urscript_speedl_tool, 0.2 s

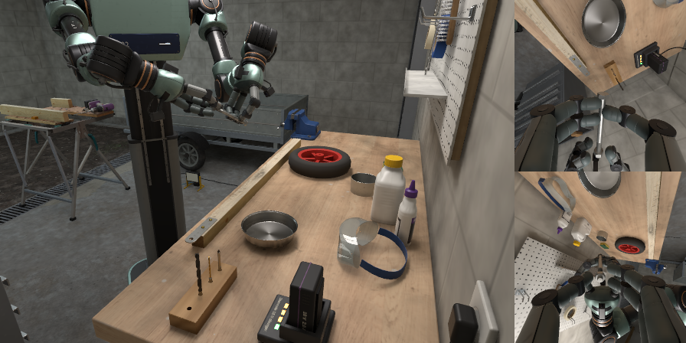R -106 159 784, 77 48 42, -60 33 73, 19, tips 0 -19 145, 12 18 147, -12 18 147. L -48 204 815, -25 81 -53, 60 -30 -74, 0, tips 0 11 129, 12 -6 130, -12 -7 130. Camera 1390, 0 38 92, 100 0 0

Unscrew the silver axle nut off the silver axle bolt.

speedl(in_tool([0.001, 0.001, -0.001, 0.00, 0.00, 0.10]), a=5) # right
rq_move(216) # right
set_thumb([0.000, 0.000, 0.000]) # right
set_index([0.000, -0.007, 0.000]) # right
set_middle([0.000, -0.005, 0.000]) # right
speedl(in_tool([0.000, 0.000, 0.000, 0.00, 0.00, 0.00]), a=5) # left
rq_move(254) # left
set_thumb([0.000, 0.000, 0.000]) # left
set_index([0.000, 0.000, 0.000]) # left
set_middle([0.000, 0.000, 0.000]) # left
